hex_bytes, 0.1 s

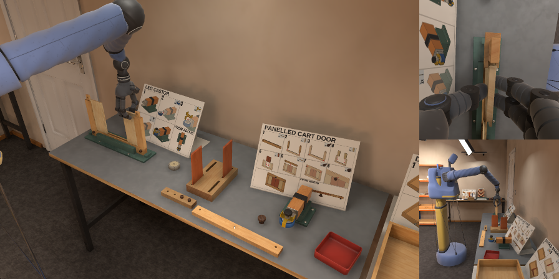R -416 868 1577, 1 100 -6, -56 -4 -83, 3, tips 0 -12 176, 15 13 178, -15 13 177. Base. Camera 1101, -1 54 84, 100 2 0

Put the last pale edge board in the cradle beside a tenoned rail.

80C7FE80D800800800FFF800800800800800800800800800800800800
